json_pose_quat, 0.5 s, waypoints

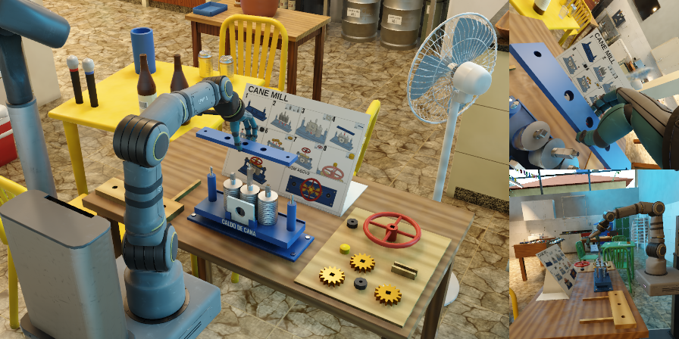R 473 25 240, 0 -14 -99, 100 4 0, 38, tips 14 13 105, 18 63 105, 4 63 106. Base. Camera -652 -720 985, 72 46 -52, 53 -85 0
{"arm": {"position": [0.473, 0.025, 0.240], "rotation": [0.049, 0.690, 0.721, -0.049], "gripper": 0.038, "thumb": [0.014, 0.013, 0.105], "index": [0.018, 0.063, 0.105], "middle": [0.004, 0.063, 0.106]}, "base": [0.000, 0.000, 0.000]}

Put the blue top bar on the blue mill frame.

{"arm": {"position": [0.442, -0.009, 0.226], "rotation": [0.049, 0.698, 0.712, -0.050], "gripper": 0.023, "thumb": [0.017, 0.050, 0.092], "index": [0.017, 0.039, 0.098], "middle": [0.004, 0.049, 0.101]}, "base": [0.000, 0.001, 0.000]}
